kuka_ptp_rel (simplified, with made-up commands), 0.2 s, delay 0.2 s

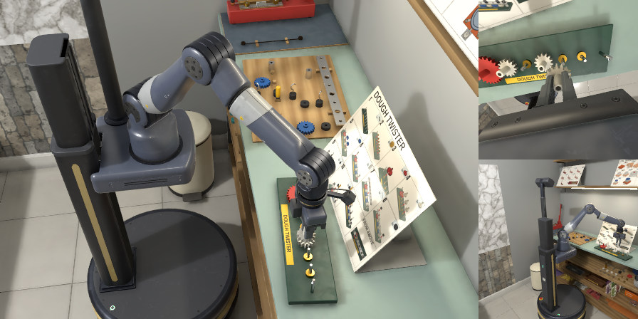R joints 49 50 61 0 70 -51, 433 -420 125, 0 1 -100, 4 -100 -1, 15. Torso joints 503. Base. Camera 192 -1176 1162, 7 70 -71, 99 -12 -2

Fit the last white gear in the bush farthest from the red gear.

PTP_REL {A1 0.72, A2 2.45, A3 -2.21, A4 -0.21, A5 -0.45, A6 -1.17}
GRIP(11.5)
